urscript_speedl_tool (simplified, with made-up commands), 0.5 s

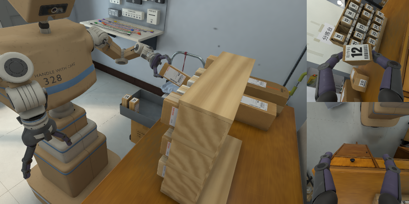R -291 509 371, 0 100 0, 50 0 87, 126, tips 0 -74 146, 0 74 147. L 93 393 843, 42 -1 -91, -39 90 -19, 60, tips 0 38 145, 0 -39 146. Base. Camera 915, 5 58 81, 100 -8 0

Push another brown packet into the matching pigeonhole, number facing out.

right: speedl(in_tool([0.000, 0.000, 0.000, 0.00, 0.00, 0.00]), a=5)
right: rq_move(0)
right: set_thumb([0.000, 0.000, 0.000])
right: set_index([0.000, 0.000, 0.000])
left: speedl(in_tool([0.150, -0.070, 0.168, -0.04, 0.22, 0.57]), a=5)
left: rq_move(163)
left: set_thumb([0.000, 0.000, 0.000])
left: set_index([0.000, 0.000, 0.000])
set_base([0.000, 0.000, 0.000])
